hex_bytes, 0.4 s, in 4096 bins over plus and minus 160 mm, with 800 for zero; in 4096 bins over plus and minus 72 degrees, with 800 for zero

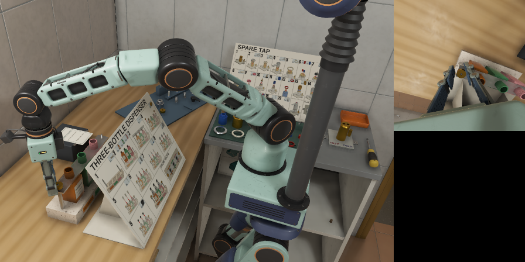R -361 726 742, 0 100 1, -36 -1 93, 29. Base. Camera 1722, 4 57 82, 100 -7 0

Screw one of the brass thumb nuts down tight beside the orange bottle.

6AB8137F780380471FC9C800800800
